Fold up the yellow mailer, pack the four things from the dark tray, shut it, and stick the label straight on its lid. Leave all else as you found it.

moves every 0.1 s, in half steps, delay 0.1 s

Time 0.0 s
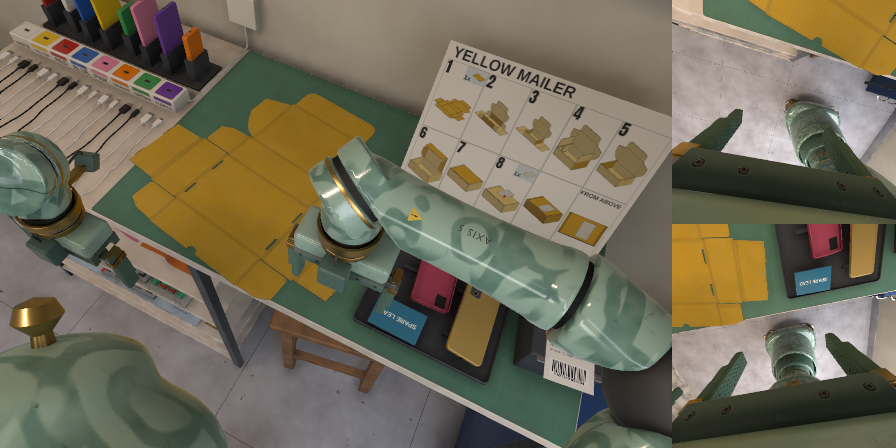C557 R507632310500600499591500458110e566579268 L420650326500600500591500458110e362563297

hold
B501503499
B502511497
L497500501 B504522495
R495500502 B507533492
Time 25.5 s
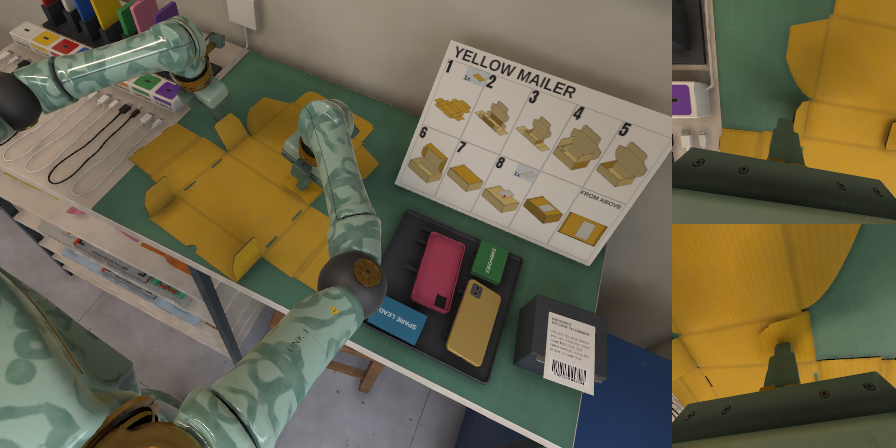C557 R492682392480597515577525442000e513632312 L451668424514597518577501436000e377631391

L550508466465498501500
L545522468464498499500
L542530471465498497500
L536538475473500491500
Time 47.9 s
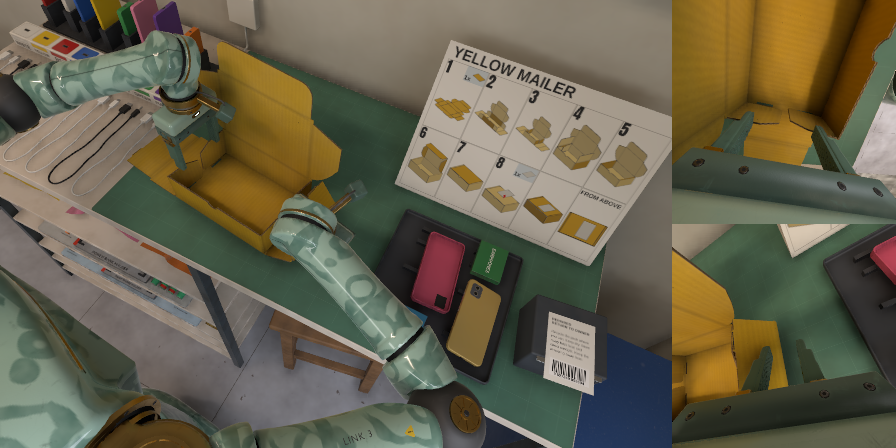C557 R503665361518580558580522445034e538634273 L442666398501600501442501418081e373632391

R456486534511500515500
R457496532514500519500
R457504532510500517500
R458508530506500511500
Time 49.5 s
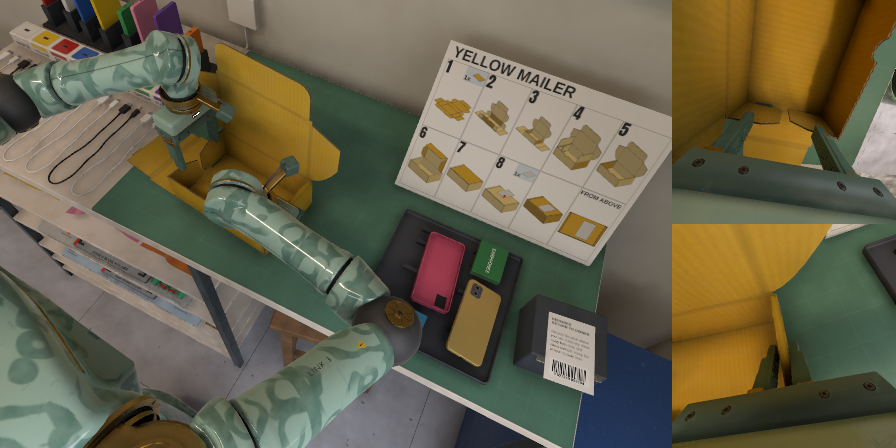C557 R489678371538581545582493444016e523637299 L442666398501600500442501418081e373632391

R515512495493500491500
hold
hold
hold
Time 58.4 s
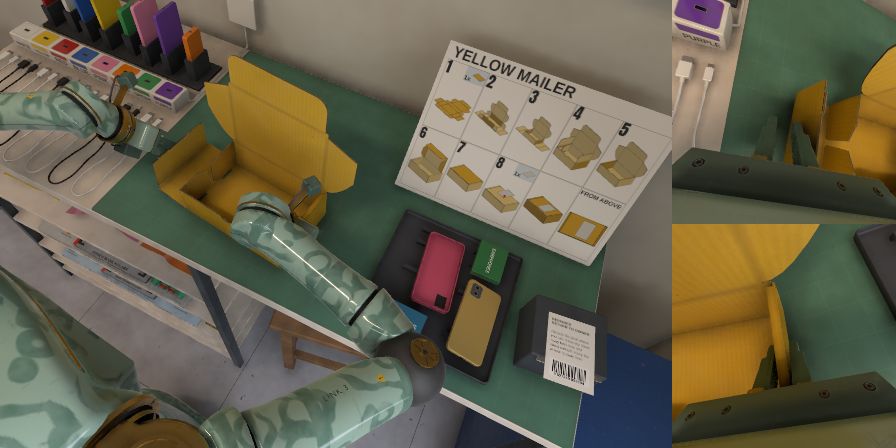C557 R495680364529583547585500448016e531639287 L429670407545580539583479447028e333637385

L533460483500500500506
L542466476498500495500
R501520503506500496500 L547474474494500489500
L548486472490500483500
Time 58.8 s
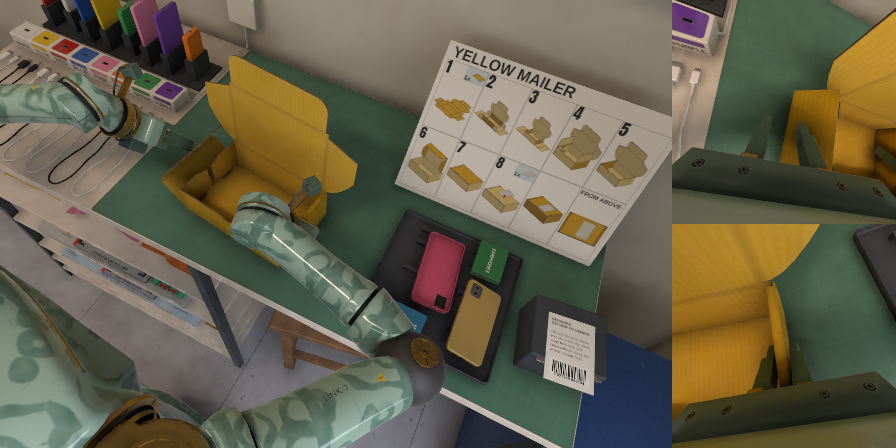C557 R495680364529583547585500447016e531639287 L436663402548579538582475448034e340636388

L547496474487500480500
L547504474488500482500
L545508475
L537512478503502503500
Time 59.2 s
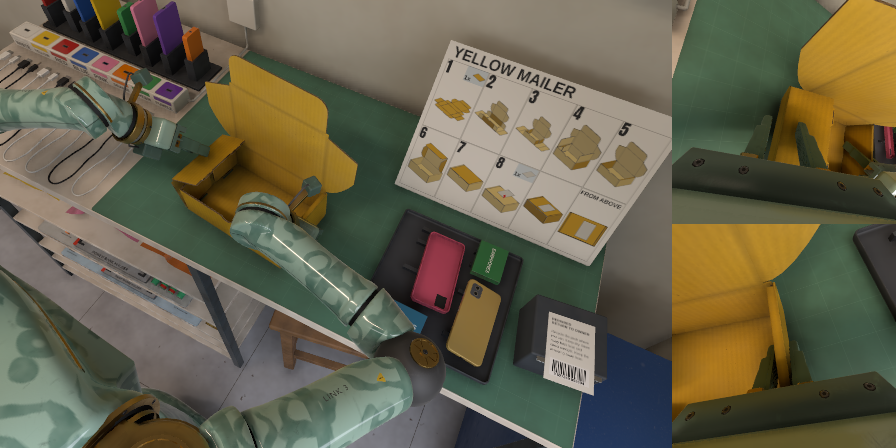C557 R495680364529583547585500447016e531639287 L446663396557575532578462451034e345640388

L528518483509502516500
L518526492515500527500
L510534497521500534500
L504542500521500534500
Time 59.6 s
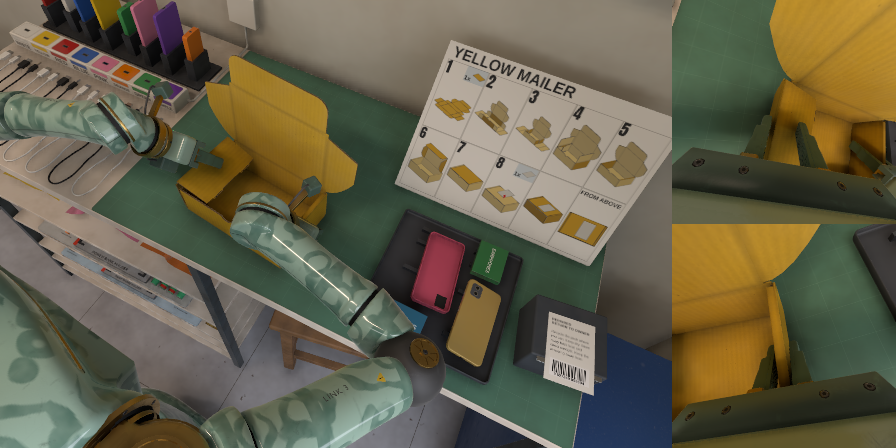C557 R495680364529583547585500447016e531639287 L450667393545580540583480447035e358640390

L500548500518500531493
L497560503511500526500
L491566507508500523488
L489532511509500516500
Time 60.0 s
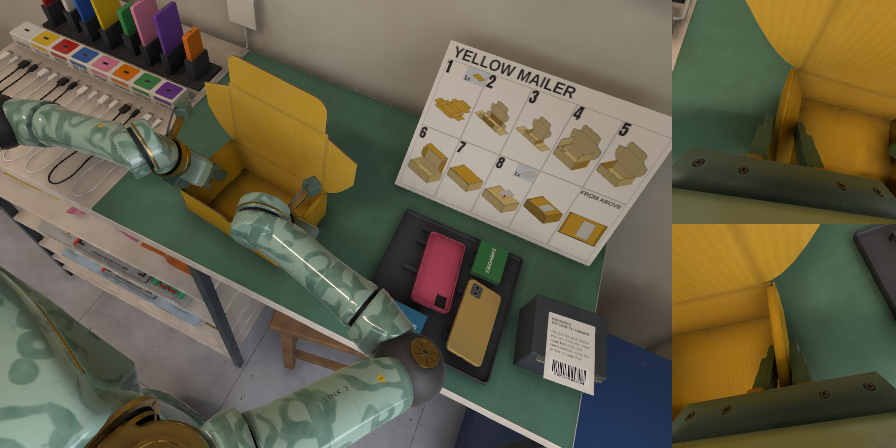C557 R495680364529583547585500447016e531639287 L450675393532581548584499446021e365641389

L485524511509500516495
L484518513509498514500
L483516515507498514500
L487512512504500510500
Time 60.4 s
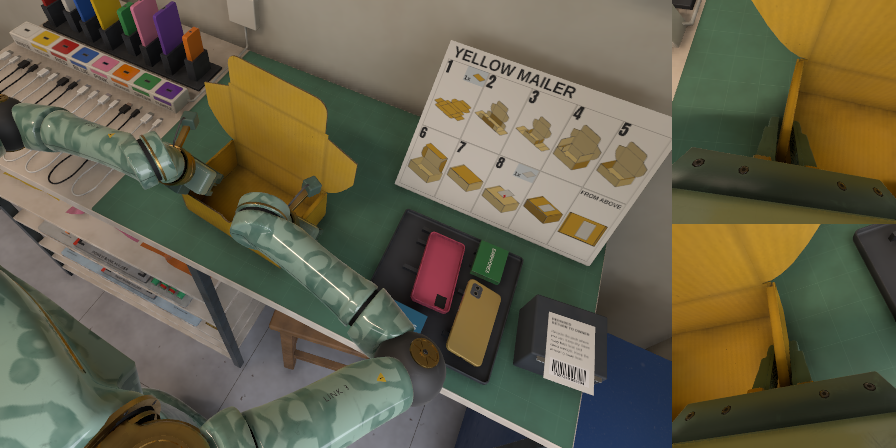C557 R495680364529583547585500447016e530639287 L448678394525581553584509446017e367642389

hold
hold
hold
hold
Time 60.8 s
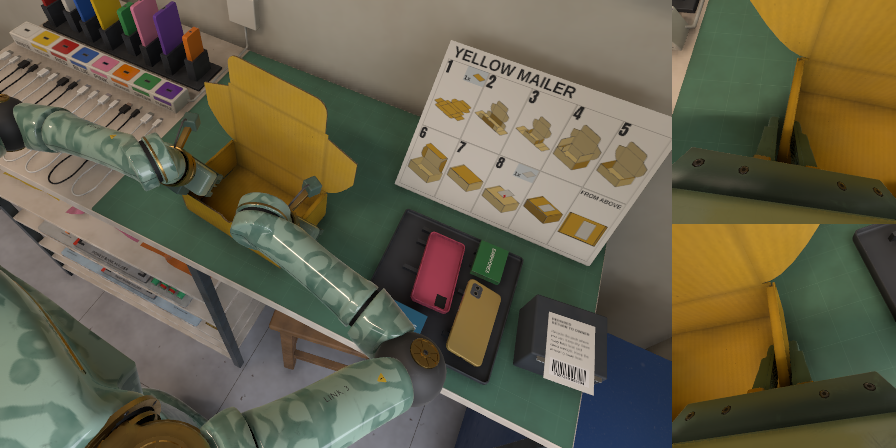C557 R495680364529583547585501447016e531639287 L448678394525581553583510446017e367642389

L490510509
L489514511
L489520511
L489526511
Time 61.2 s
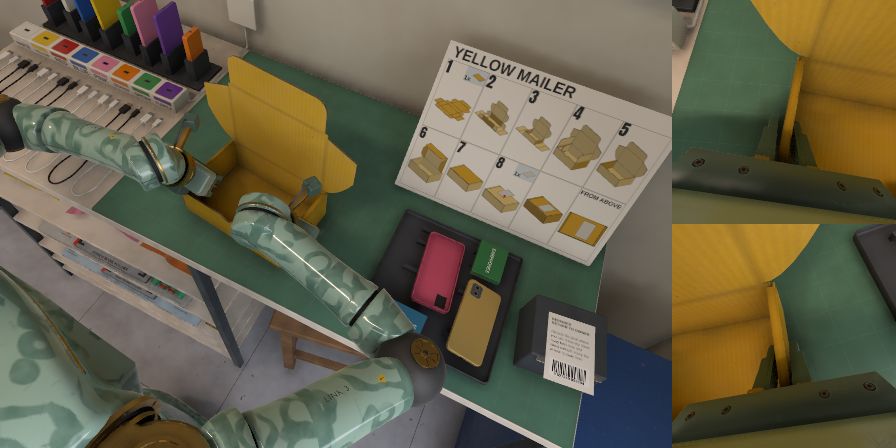C557 R495680364529583547585501447016e530639287 L448678394525581553583510446017e367642389

L489530511
L489534511
hold
hold
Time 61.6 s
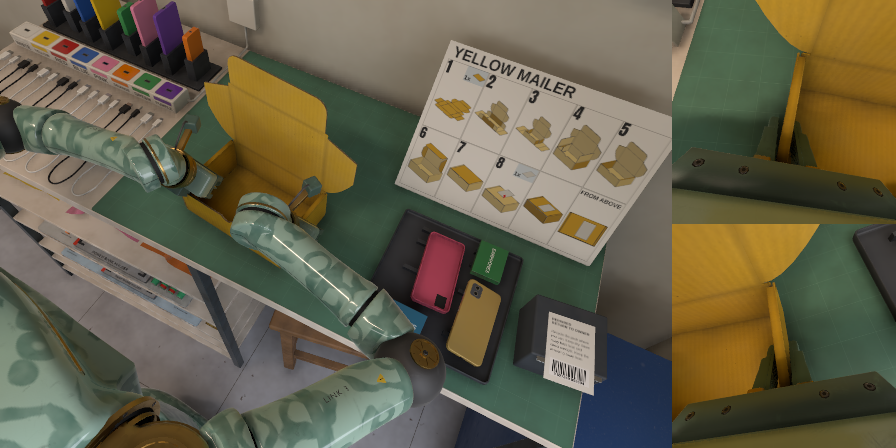C557 R495680364529583547585501447016e530639287 L448680394524582552583510446017e367643389

hold
hold
hold
R503502503504500495511 L496504509499498491510
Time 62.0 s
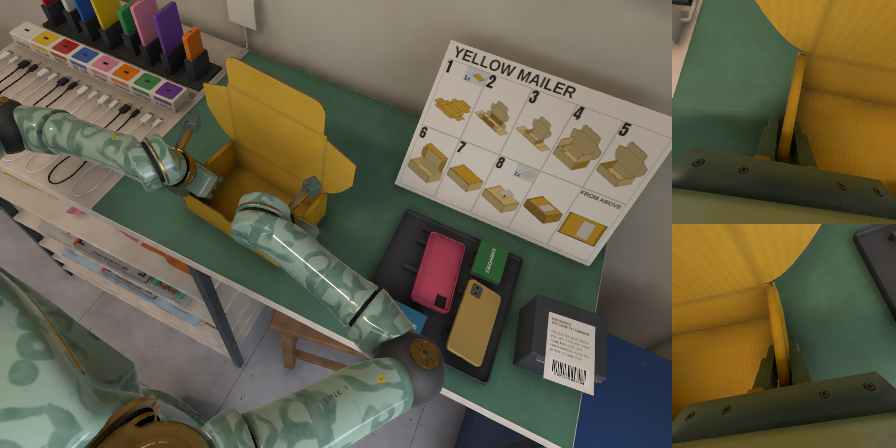C557 R495680364529583547585501447016e530639287 L448680394524582552583510446017e367643389

R501482503 L501482503492498482500
R490450487 L491450486495498485500
R475424464 L479424461499500491500
R471414450504502500500 L471414450e497438518
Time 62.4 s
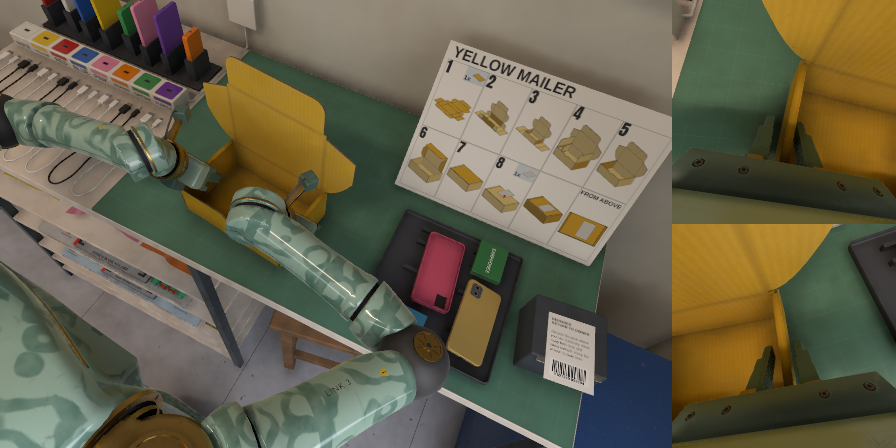C557 R493671361530582548585500448027e532635288 L446671390531582548585500447027e363639390

R479422451 L468418457502504501500e495432517
R529452460 L462440491497528512500e462460509
R584480467498500499500 L460460525494554521500
R614496468 L460468542494566526500
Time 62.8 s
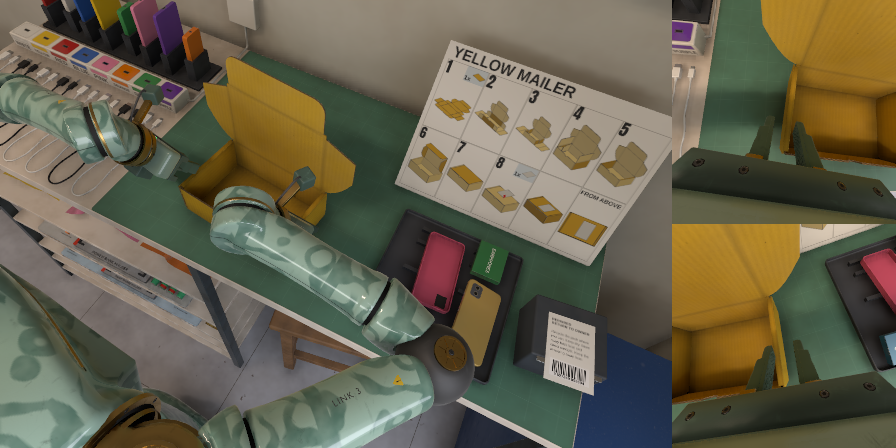C557 R499660352530582549585500447027e537627279 L438658388534585540572504431027e356630393

R620498470 L461466545495568524500
R620500470 L464462542495570524500
R619500477497500501508 L469456539494570526505
R622502486490498504500 L478448534494570526500e509472506
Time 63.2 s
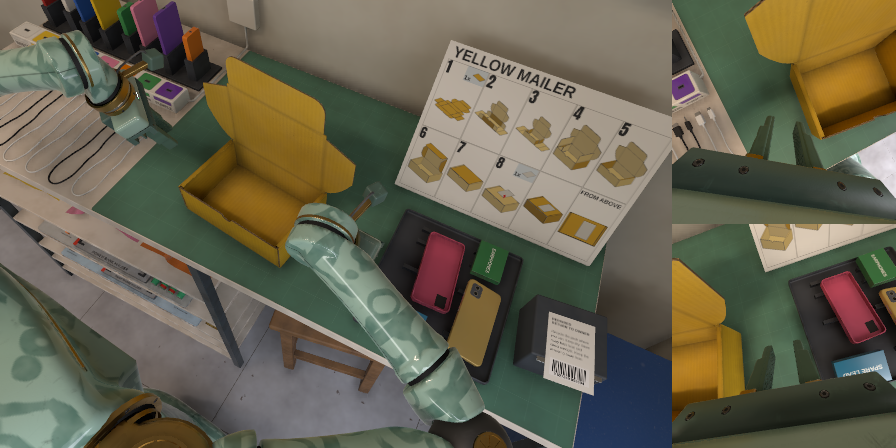C557 R524660346530582548585500447029e542627257 L431649397534592519527510404031e346626392

R621506494484496509516 L486444531495570524500
R620506501478496513500 L493440527495570524497
R620508503474494516509 L499436523494568526500
R619508504474494516500 L501436520494568526500
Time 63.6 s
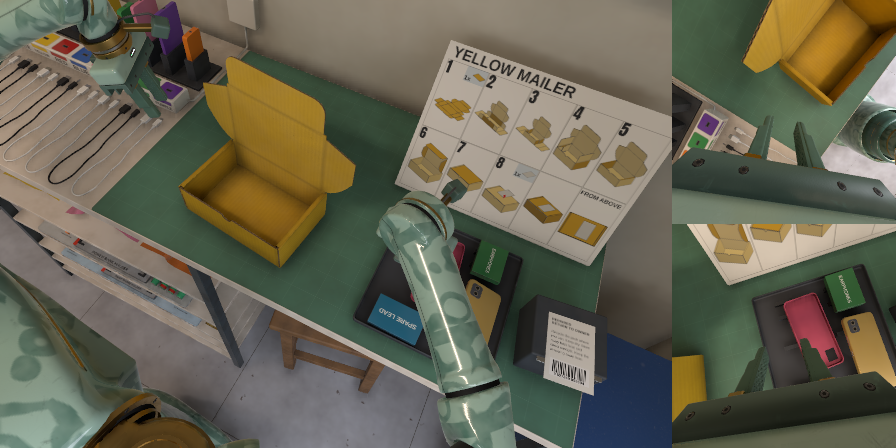C557 R550661346520591536587500450054e543625255 L429636403522598500475506403029e353616394

R618508506474494516510 L501440518496564522500e547418501
R609506507475494514500 L499462513499540514500
R601506506476494512500
R584504506478494511500 L498498499
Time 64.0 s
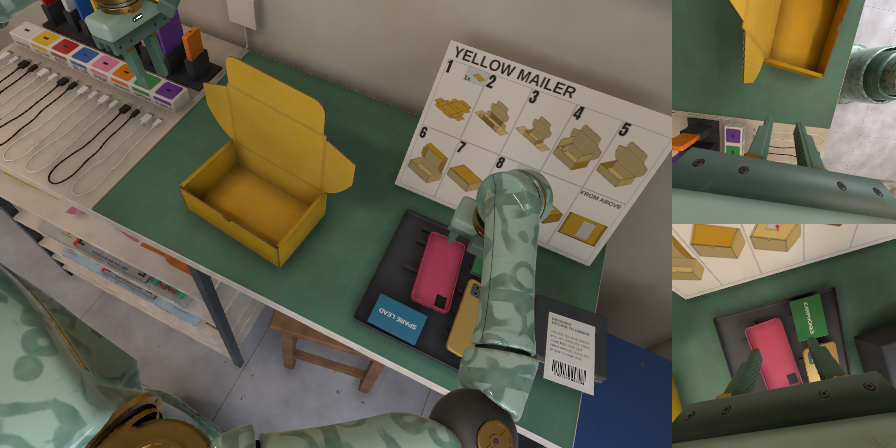C557 R574663347508598520589503454064e541623271 L429628405510599494446500416029e360604394

R565502504482496508500 L498500499
R536500501488498504500
R511500500494500498505
R501498498499500497500
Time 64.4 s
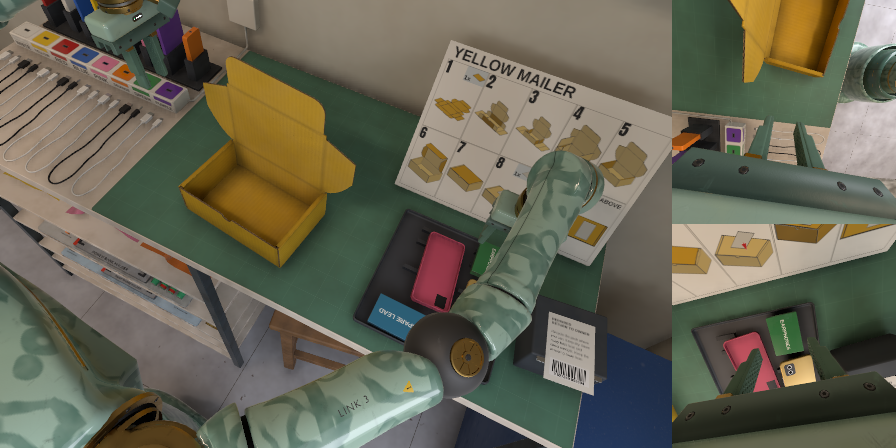C557 R583663348503599512590503456064e536618286 L429628405510599494446500416029e360604394

R500498500
R499500502501500498497
hold
hold
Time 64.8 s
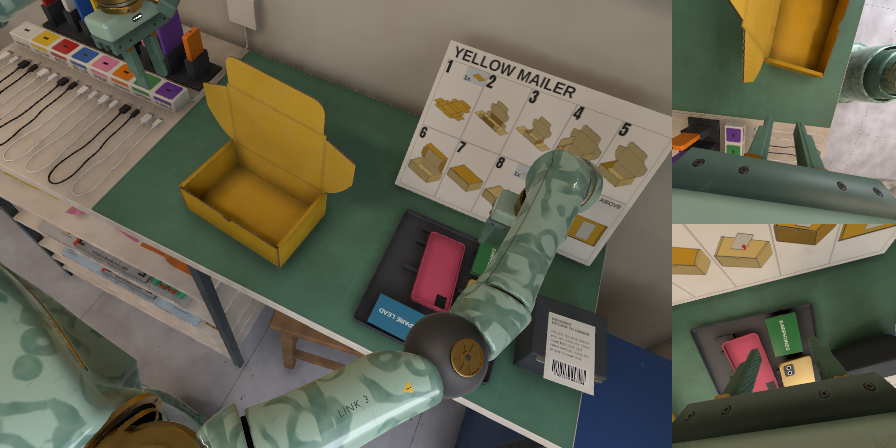C557 R583663348504599512590502456066e536619285 L429628405510599494446500416029e360605394

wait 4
R499496497
hold
hold
hold
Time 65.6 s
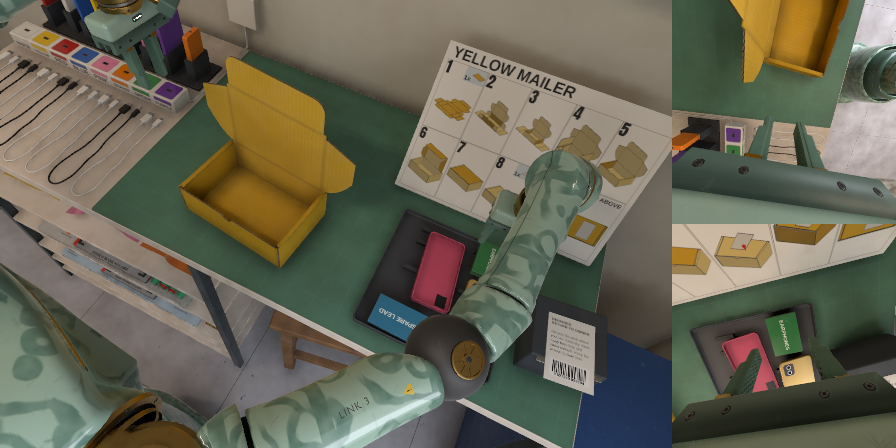C557 R583663348504599512590502456066e536619285 L429628405510599494447500416029e360605394

R498522499498500499500
R498544499499500497500
R499556502500498496500
R499552502
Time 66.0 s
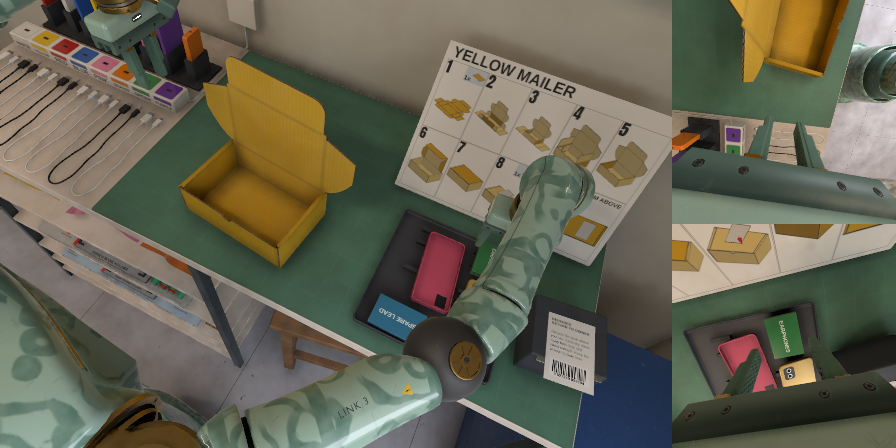C557 R583669348505599512590501456066e536623284 L429628405510599494447500416029e360605394

R499544502
R501534503
R502520501
R500506500500500500477
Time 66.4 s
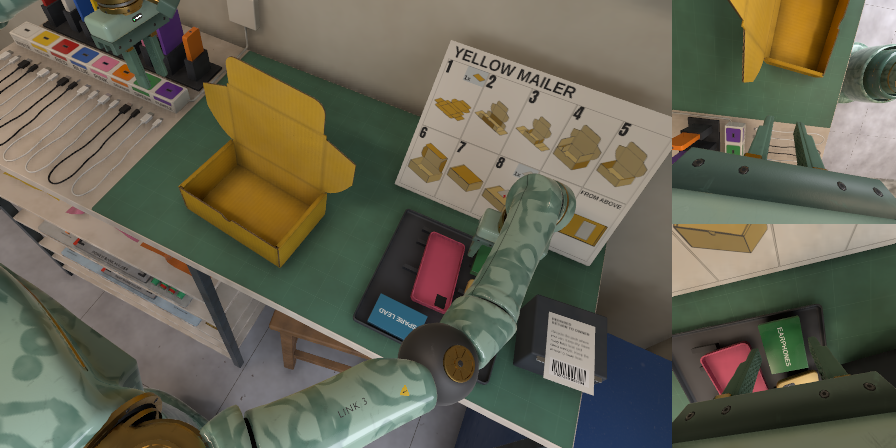C557 R583678348505599512590500456066e535626285 L429628405510599494447500416029e360605394

hold
hold
hold
hold
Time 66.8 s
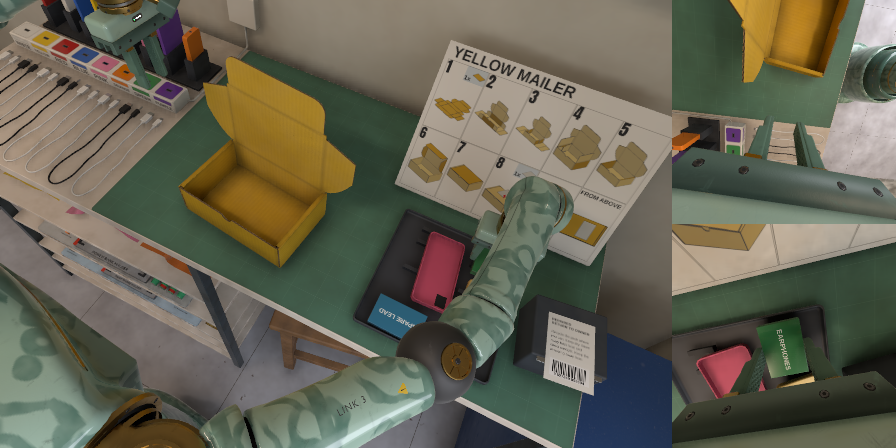C557 R584679348505599511590500456052e535626285 L429628405510599494447500416029e360605394

hold
R494460500
R486426499
R468424498500502500500
R447446498e516484461
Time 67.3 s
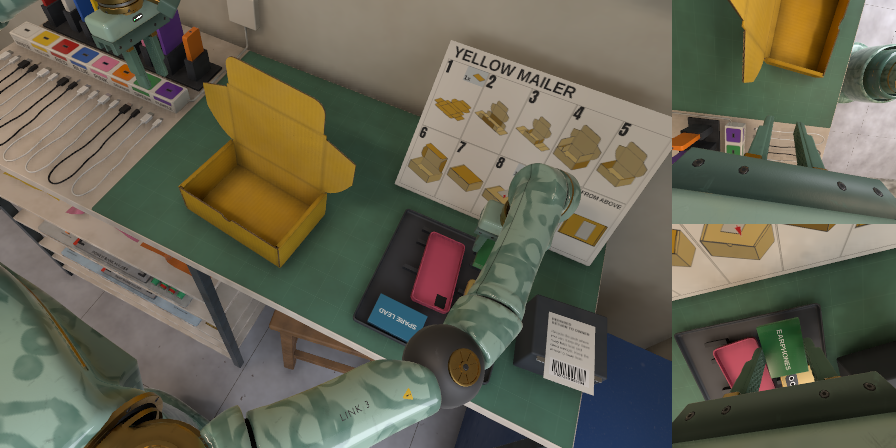C557 R580667348506599512590500456052e537623282 L429628405510599494446500416029e360605394

R416468499500504500500
R389480497499504502500
R374484493499506502500
R369486493499506502500
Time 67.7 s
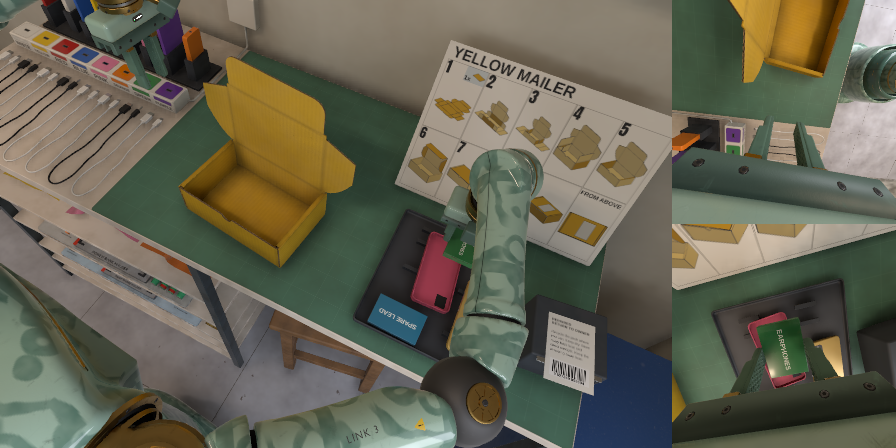C557 R559662348508599512588499453052e541622272 L429628405510599494446500416029e360605394

R369488495499506504500
R368488497499506504500
R369486499499506502500
R369486504499506502500
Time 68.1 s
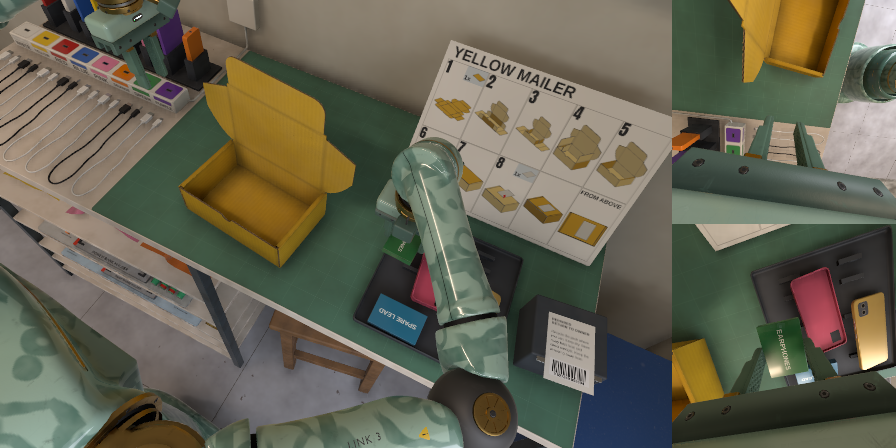C557 R532660348508599511586499449052e541619271 L429628405510599494447500416029e360605394

R370490517499506502500
R376492536499506502500
R380494553
R382496563501504503500
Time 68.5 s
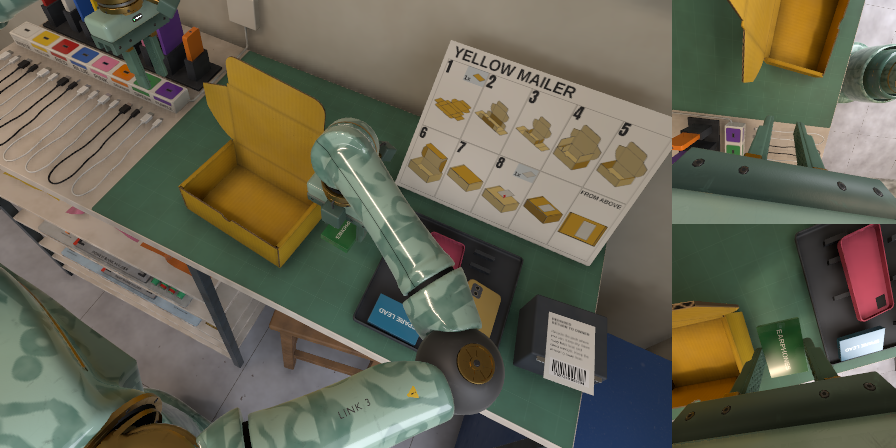C557 R506658354508599510584499445052e536614286 L429628405510599494447500416029e360605394

R385496566
R388496565e435494593
R388498565e426496589
R388498565e416496585
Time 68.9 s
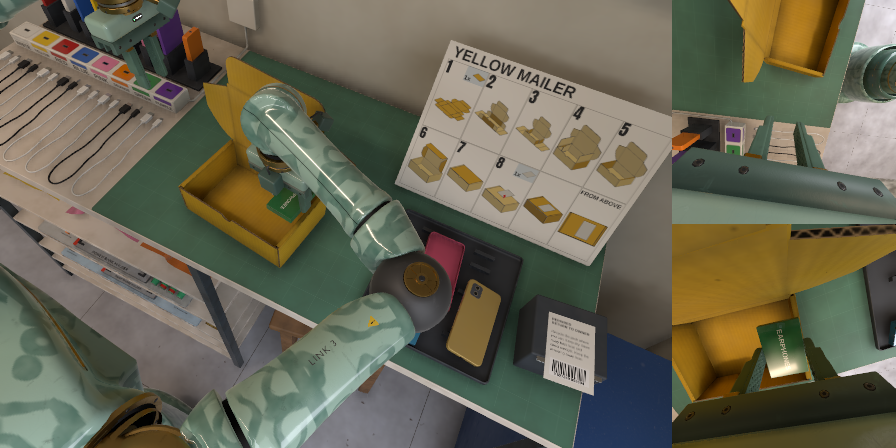C557 R482658369507599509583500444052e522612306 L429628405510599494447500416029e360605394

R399500559e420498571
R413508551e426504557
R438528538e444518538
R458546524e463534524
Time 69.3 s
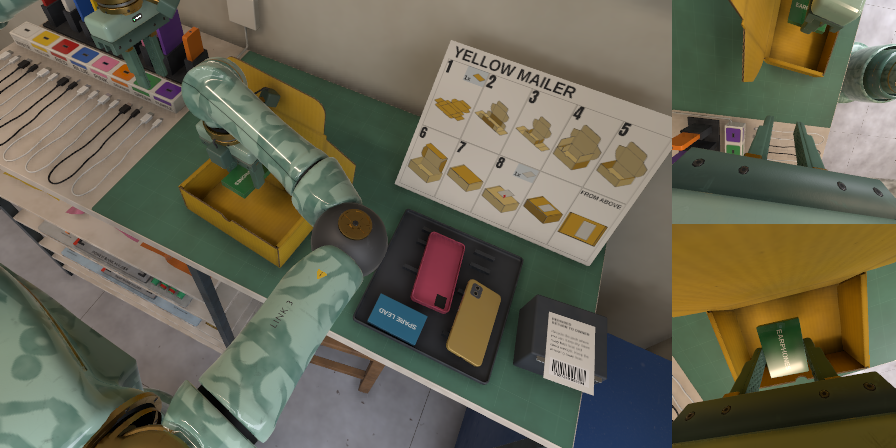C557 R464660380507599509583500444052e507612319 L429628405510599494446500416029e360604394

R480562512
R494570504
R500568500
R499562497
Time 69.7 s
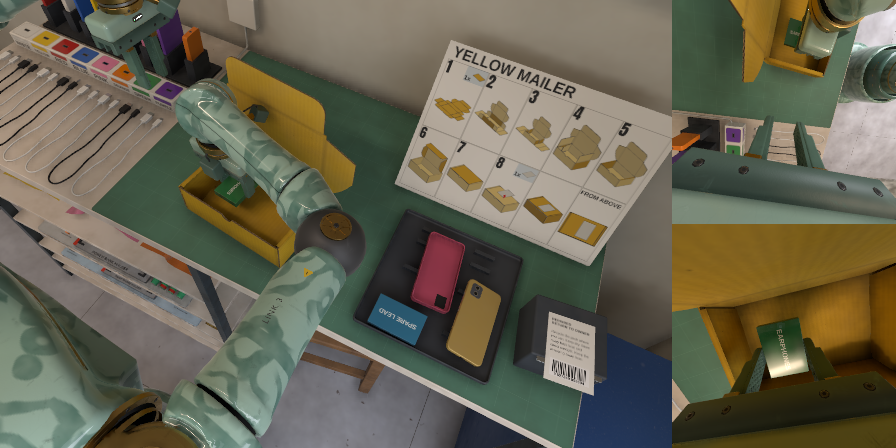C557 R461674381507599510583500444052e504622320 L429628405510599494446500416029e360605394

R499544497
R501522498
R501512498
R501510498
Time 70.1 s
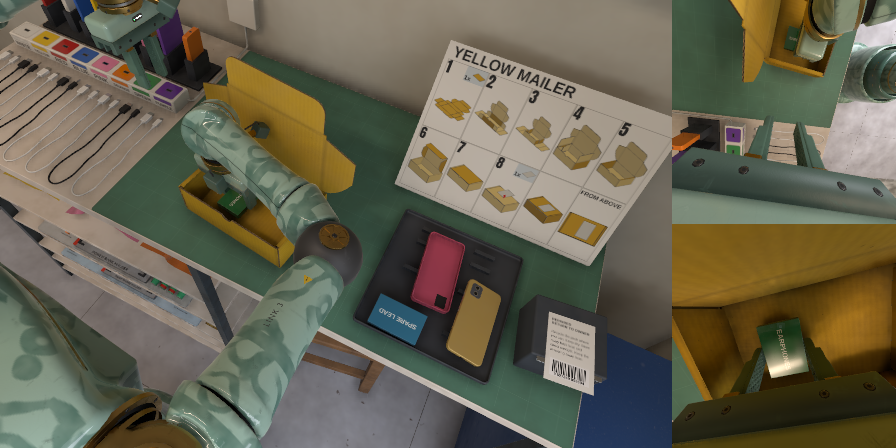C557 R461681381506599510583500444052e504626320 L429628405510599494447500416029e360605394

R500506500
hold
hold
R500500500503500499514
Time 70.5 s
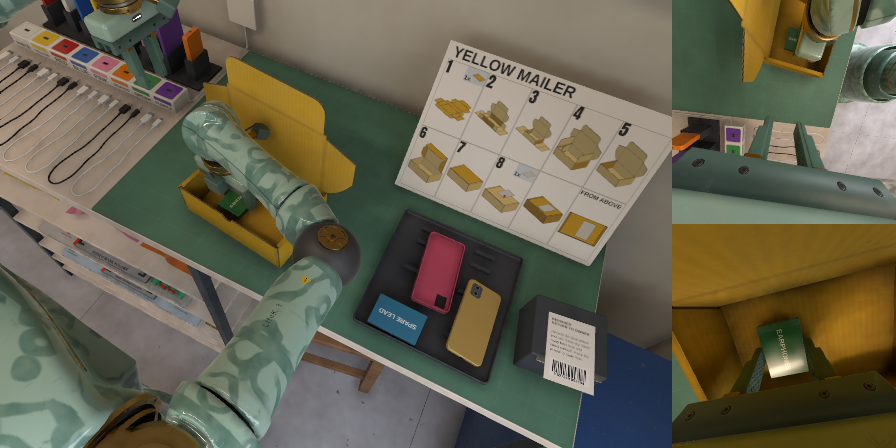C557 R461681381506599510583500444052e503626320 L429628405510599494447500416029e360605394

R500498500503500499511
hold
hold
hold
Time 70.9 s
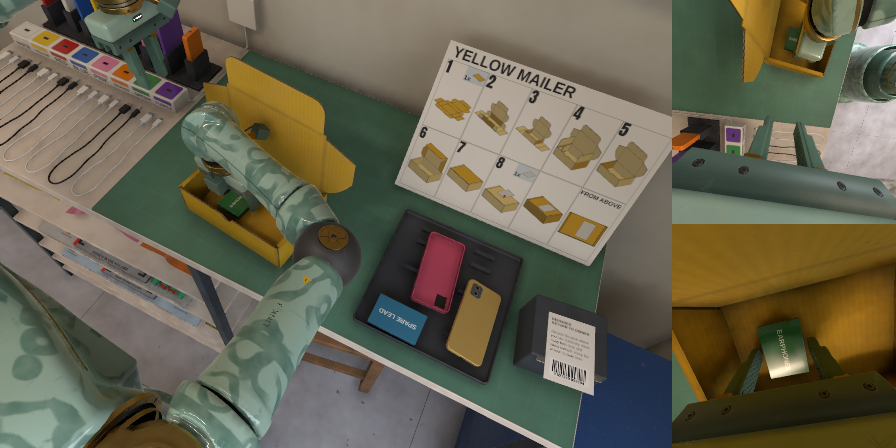C557 R461681381507599510583500444063e504626320 L429628405510599494447500416029e360605394

hold
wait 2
R498448499
R501400498
R507392492
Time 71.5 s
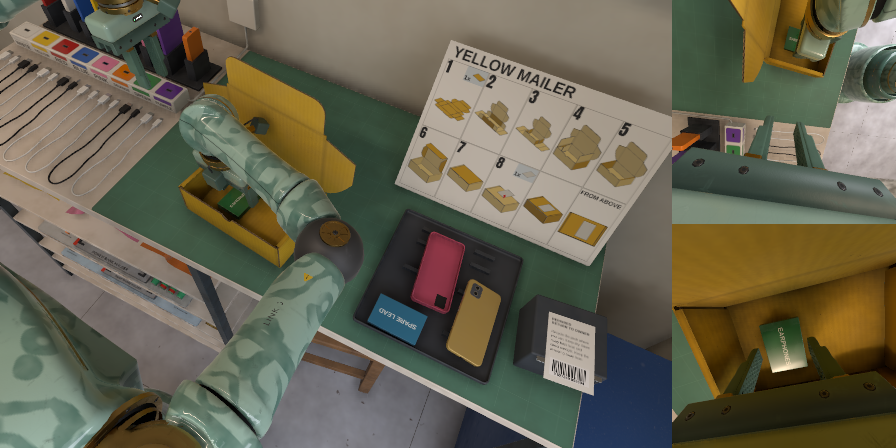C557 R461671381507599511583500444063e504620320 L429628405510599494446500416029e360605394

R519418484
R541446473
R559468459e557488460
R582486445
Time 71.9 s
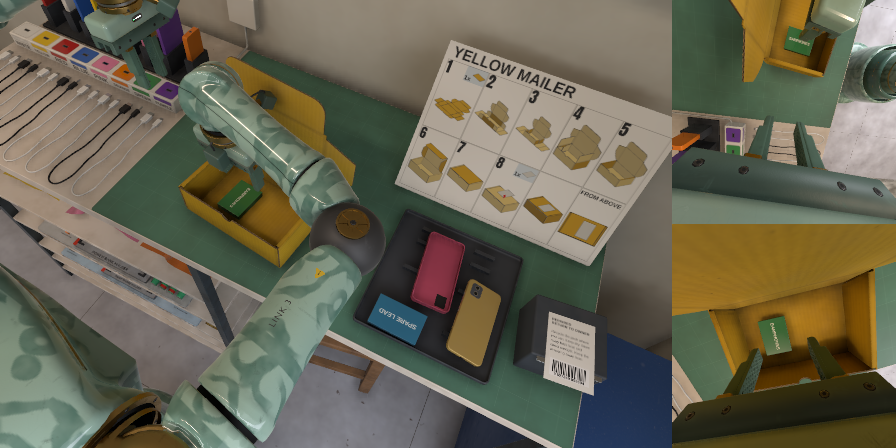C557 R469659376507599511583500444063e512612315 L429628405510599494446500416029e360605394

R599498434498500499507
R606502428498498499500
R607502426501496498507e576516406
R605502426501496498500e567520402
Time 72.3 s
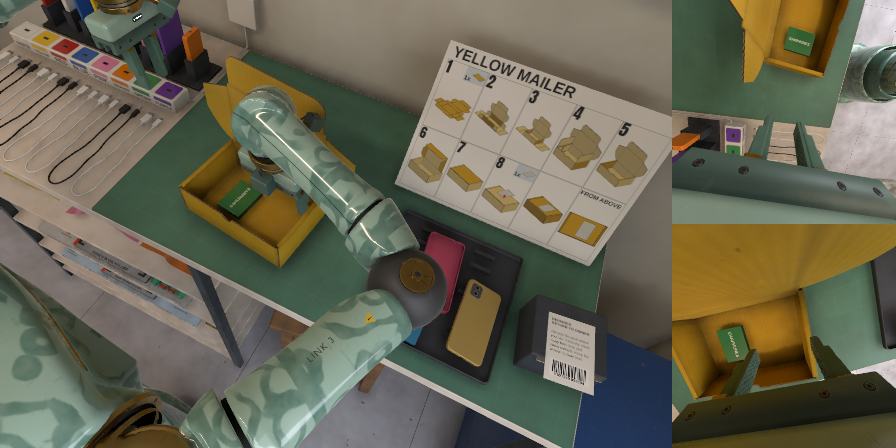C557 R491658362507599512584500446078e529614297 L429628405510599494446500416029e360605394

R604504423501496498508
R597504414501496498500
R586502403501496496507
R578504396501496496500
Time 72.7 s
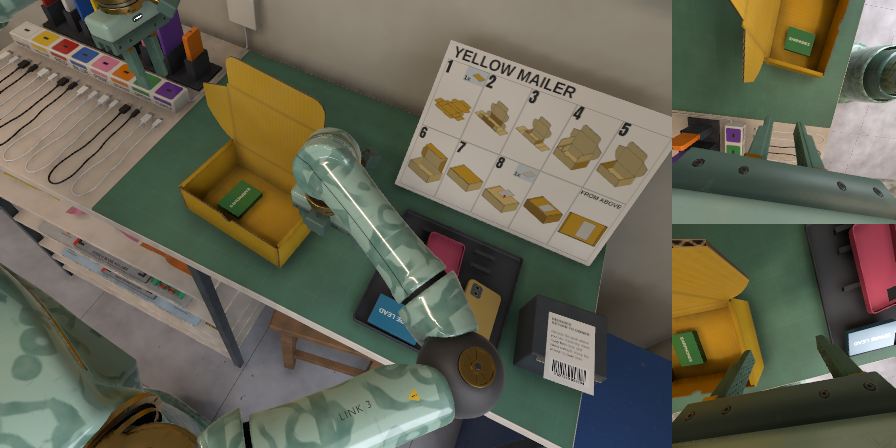C557 R511659344508599514586500448093e541616273 L429628405510599494446500416029e360605394

R576508397503496499507
R583514406501496498500
R589518422501496498500
R578516441501496498500
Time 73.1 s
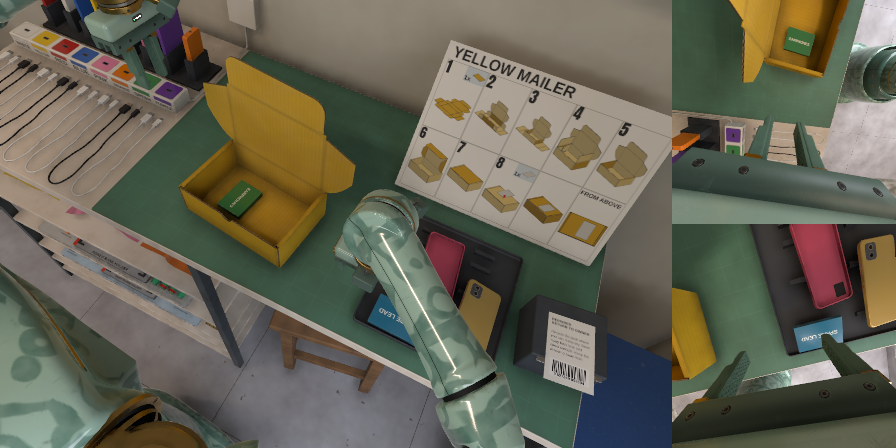C557 R528662325509598517587501451100e543618247 L429628405510599494446500416029e360605394

R560512457
R531506476
R510502491
hold
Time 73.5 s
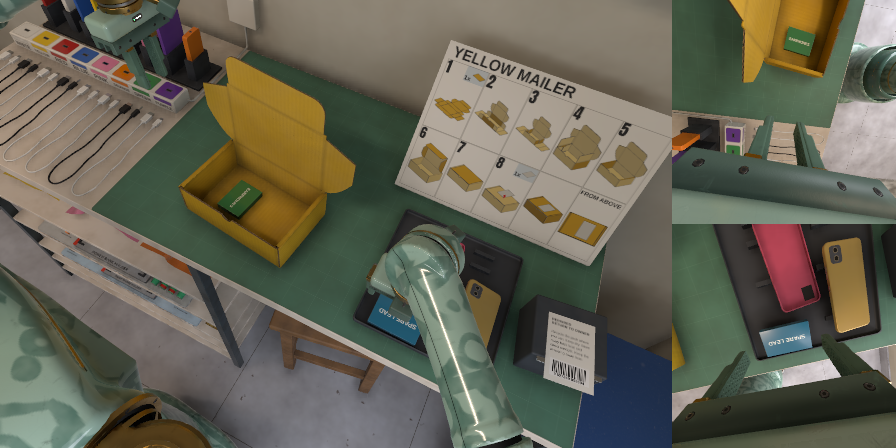C557 R536664319509598517588500452100e542618238 L429628405510599494447500416029e360605394

hold
R503524493503498499504
R507550488
R508562486502498501497
R506558490502498501500
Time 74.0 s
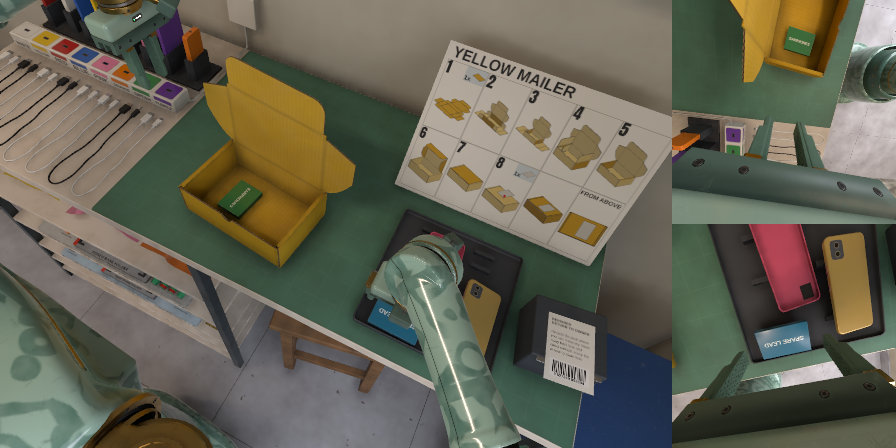C557 R537670318509598519588500453104e541620235 L429628405510599494446500416029e360605394

R506550496
R504538501
R501522503
hold
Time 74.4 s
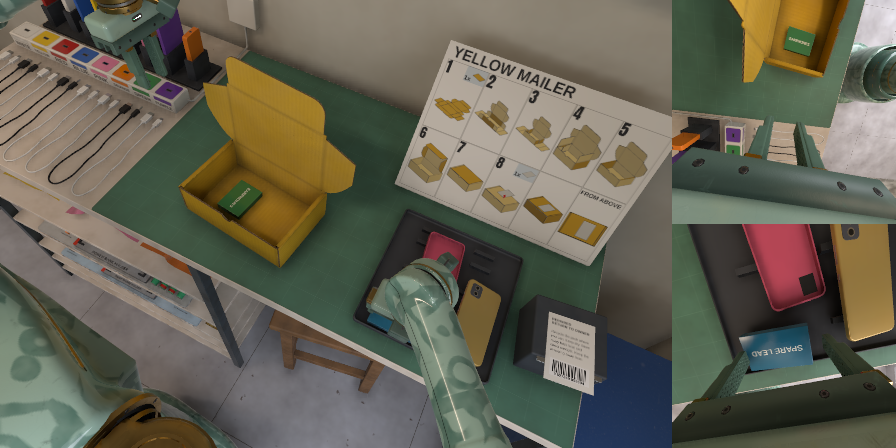C557 R538679318508598520589502454101e541622235 L429628405510599494447500415029e360604394

hold
hold
R500496500
R500496500501500498476
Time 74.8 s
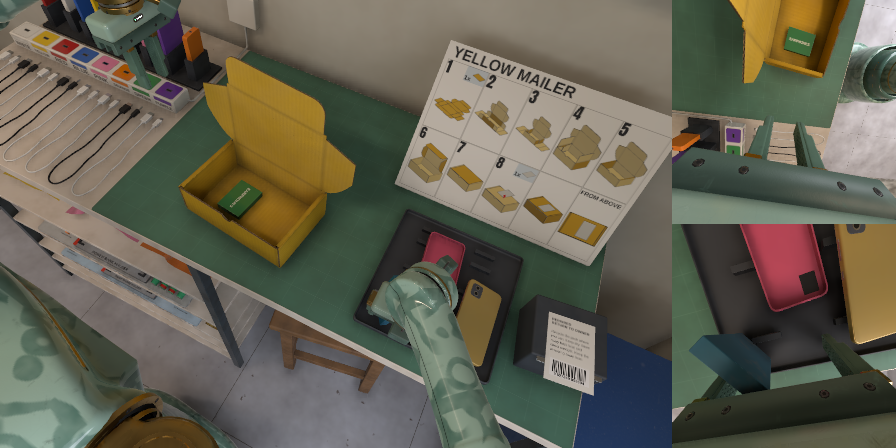C557 R538681317509598519589501454101e541622235 L429628405510599494446500416029e360605394

hold
R500500500500500500500
hold
hold
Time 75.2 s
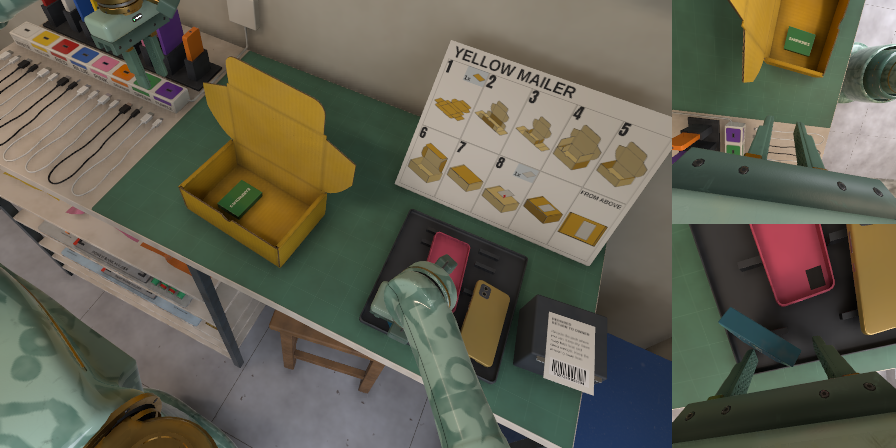C557 R538681318509598520589501454077e541623235 L429628405510599494446500416029e360605394

hold
R496494499500500500509
R494488498
R494476498
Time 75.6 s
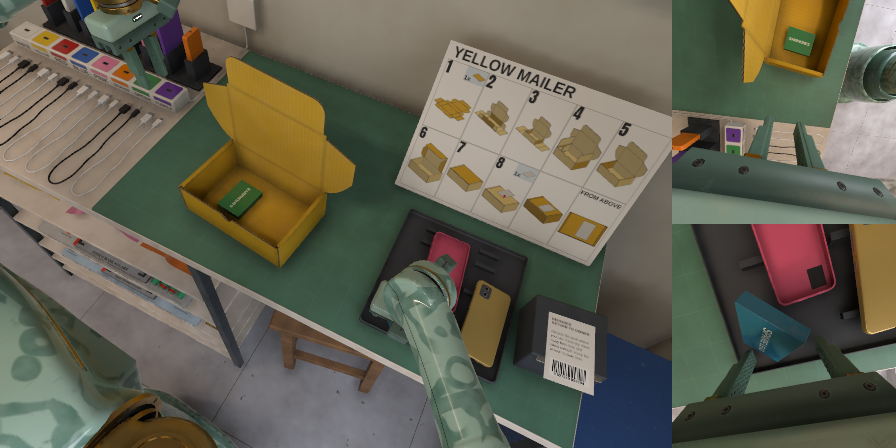C557 R538680318509598520589501454086e541622235 L429628405510599494447500416029e360605394

R496464500500502500500
R499458504497514503500
R501458507493528506500
R506462513492544510500
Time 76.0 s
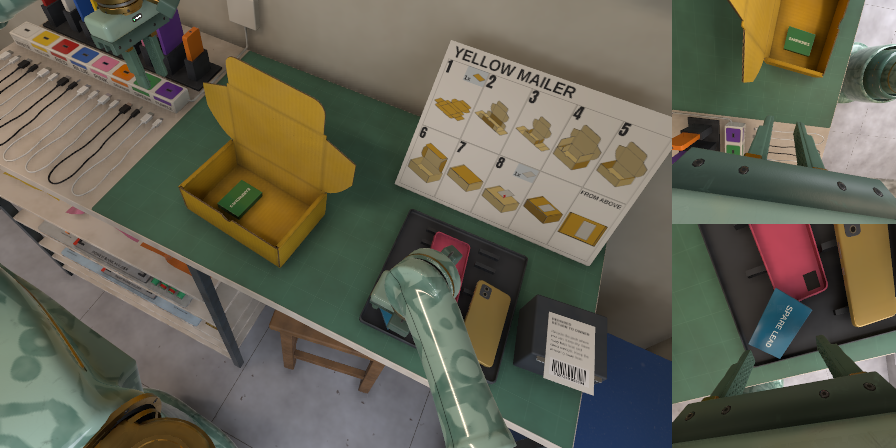C557 R537672318509598517583502445086e542620237 L429628405510599494447500416029e360605394

R510466517489556511488
R513470520488562513500
R516472524488562513495
R517476522489558511500
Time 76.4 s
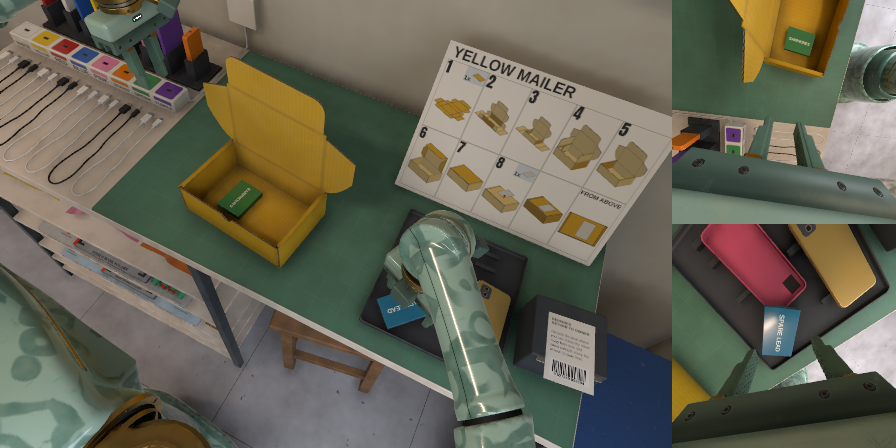C557 R540665323504600505552503415070e543618248 L429628405510599494447500416029e360605394

R513480516490548509500
R507488509494528504500
R501494503497510501500
R500498500500502500500
